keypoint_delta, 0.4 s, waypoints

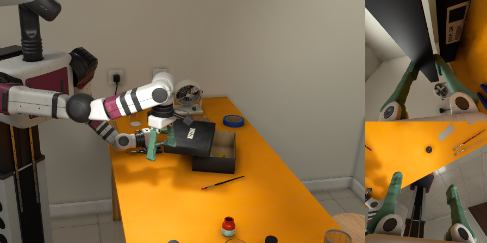R -42 659 1278, 0 100 0, -53 0 -85, 100. L -26 876 1828, 94 0 34, 0 100 0, 31. Camera 1761, 1 40 92, 100 -3 0

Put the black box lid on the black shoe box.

R500500500 L576504527497495509497504509
